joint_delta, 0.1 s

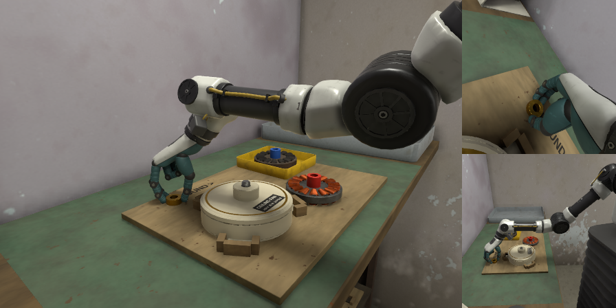R joints 34 18 59 32 -61 -30, 601 -352 30, 0 0 -100, 96 29 0, 27, tips 15 25 124, 24 68 125, 6 67 125, -10 40 58, -21 40 53. Torso joints 455. Base. Camera 231 122 295, 42 -86 -29, -90 -43 -3

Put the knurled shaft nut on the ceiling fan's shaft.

R499504510511491486485t502512497i499493499m500494498r499501499l500501499 B500500500
